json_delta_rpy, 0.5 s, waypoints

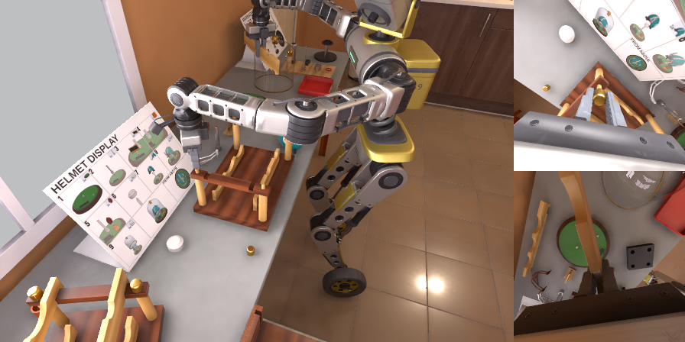R 410 -333 250, 1 0 -100, -91 -41 -1, 12. L 572 311 204, 0 0 -100, 23 -97 0, 22. Base. Camera 374 987 785, 3 -74 -67, -100 -4 0

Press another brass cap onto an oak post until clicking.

{"right": {"position": {"x": -0.2, "y": 0.0, "z": 0.4}, "grip": 0.00}, "left": {"position": {"x": -0.5, "y": 0.2, "z": -8.2}, "rotation": {"roll": 0.0, "pitch": -0.1, "yaw": 0.1}, "grip": 0.11}}
